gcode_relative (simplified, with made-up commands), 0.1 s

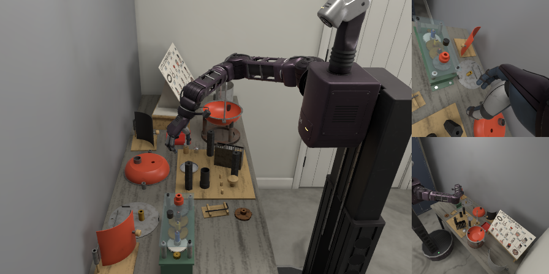R 504 -143 278, -16 -11 -98, 85 49 -19, 46, tips 12 10 104, 20 69 105, 6 69 105, -9 34 56, -18 33 50. Base. Camera 493 937 983, -6 -85 -52, -100 6 3

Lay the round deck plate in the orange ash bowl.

G91 G1 X1.6 Y2.6 Z-0.1 A0.0 B0.0 C-0.4 S45.9
